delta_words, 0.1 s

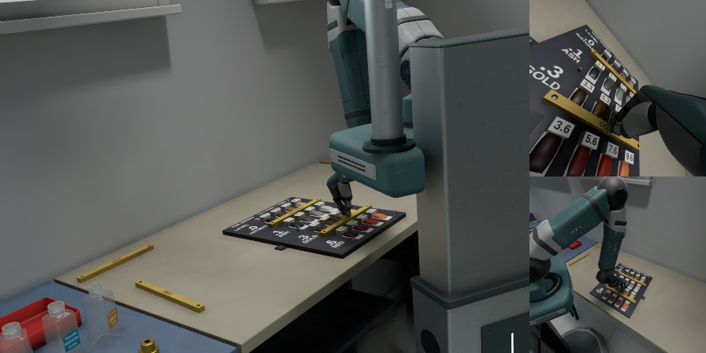R 154 537 1547, 13 99 9, -58 0 81, 0, tips 15 41 125, 16 53 126, 6 43 74. Base. Camera 582, -3 26 96, 99 11 0

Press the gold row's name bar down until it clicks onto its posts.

R down 3 tipaway 0t500504498i501495498m500500497 B500500500
